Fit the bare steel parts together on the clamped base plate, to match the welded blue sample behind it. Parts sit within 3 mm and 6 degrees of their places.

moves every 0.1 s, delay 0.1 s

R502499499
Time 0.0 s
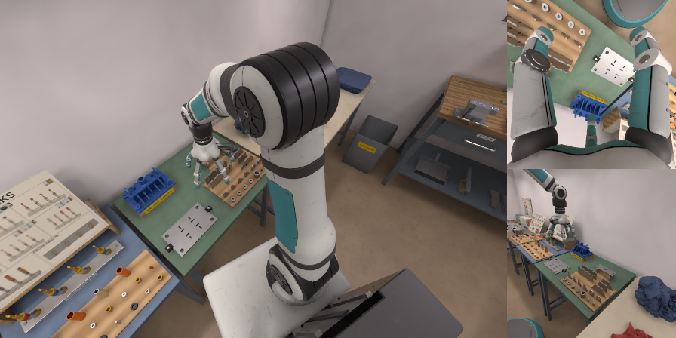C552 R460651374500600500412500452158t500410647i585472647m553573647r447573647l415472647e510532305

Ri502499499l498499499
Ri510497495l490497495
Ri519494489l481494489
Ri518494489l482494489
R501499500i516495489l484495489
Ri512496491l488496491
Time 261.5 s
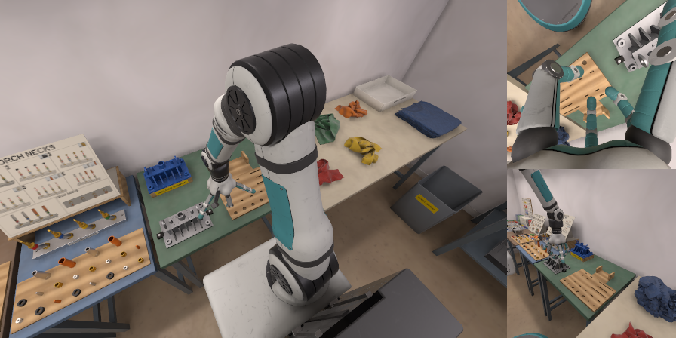C552 R472678356500600500451500587050t500467647i612463629m519527647r481527647l388463630e508534308

hold
hold
hold
hold
hold
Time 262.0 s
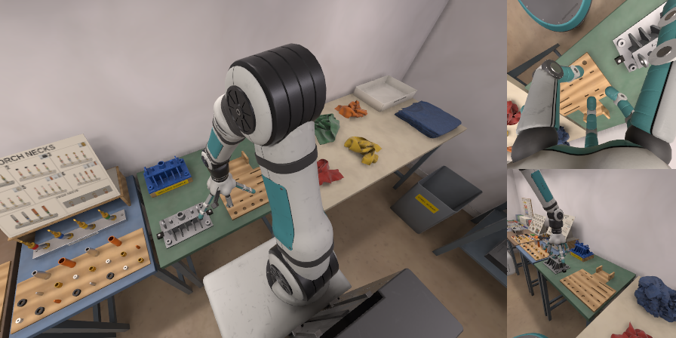C552 R472678356500600500451500587050t500467647i612463629m519527647r481527647l388463630e508534308

done
